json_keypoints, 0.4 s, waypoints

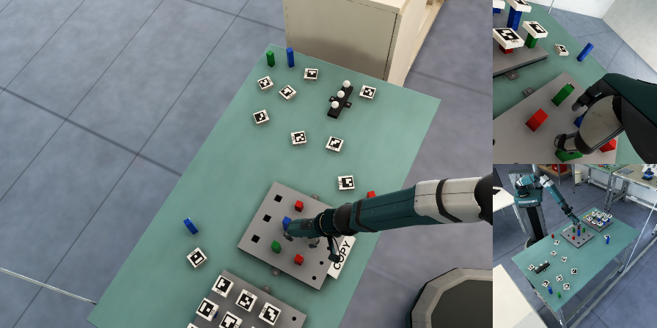R 466 549 94, -4 8 -100, 70 71 3, 30, tips 15 16 124, 15 78 125, 6 44 74. Base. Camera 120 678 1322, 47 -7 -88, -40 -90 -15
{"arm": {"points": [471.4, 539.9, 213.3, 448.6, 531.5, 93.2, 483.6, 567.1, 94.4], "thumb": [15.4, 15.7, 124.3], "index": [14.8, 77.6, 125.5], "middle": [6.4, 43.8, 74.3]}, "base": [0.0, 0.0, 0.000]}

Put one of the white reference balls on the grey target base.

{"arm": {"points": [561.8, 450.8, 226.7, 556.7, 439.9, 104.8, 593.1, 473.6, 110.4], "thumb": [15.2, 15.5, 123.9], "index": [15.1, 78.1, 124.9], "middle": [6.4, 43.1, 73.7]}}
